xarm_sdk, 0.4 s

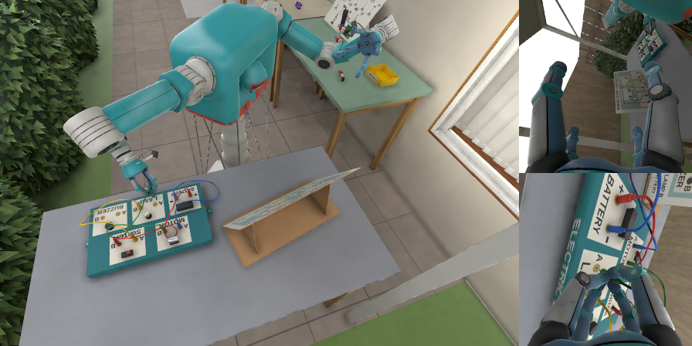R -32 -532 81, 67 -24 -71, 23 -84 50, 2, tips 0 -2 121, 13 0 121, 0 13 121, -6 0 123. L 454 89 431, -28 -96 -7, -86 28 -42, 126, tips 0 73 123, 73 0 123, 0 -73 123, -73 0 123. Base. Camera 526 -816 880, -25 54 -80, 89 45 3
right.set_servo_cartesian([-32.0, -531.8, 80.9, 144.9, -30.3, 34.8])
right.set_gripper_position(13)
right.move_thumb(0.0, -2.0, 120.9)
right.move_index(12.8, 0.0, 121.0)
right.move_middle(0.0, 13.3, 121.3)
right.move_ring(-6.4, 0.0, 122.9)
left.set_servo_cartesian([454.3, 88.8, 431.0, -99.4, -64.7, 172.4])
left.set_gripper_position(850)
left.move_thumb(0.0, 72.7, 123.1)
left.move_index(72.8, 0.0, 123.1)
left.move_middle(0.0, -72.8, 123.1)
left.move_ring(-72.8, 0.0, 123.1)
base.move(0.0, 0.0, 0.0)

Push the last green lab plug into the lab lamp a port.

right.set_servo_cartesian([-25.1, -543.3, 69.2, 144.9, -30.2, 34.8])
right.set_gripper_position(0)
right.move_thumb(0.0, 11.8, 111.5)
right.move_index(-7.3, 0.0, 108.0)
right.move_middle(0.0, -7.9, 108.1)
right.move_ring(18.8, 0.0, 103.7)
left.set_servo_cartesian([454.2, 88.8, 430.9, -99.4, -64.7, 172.4])
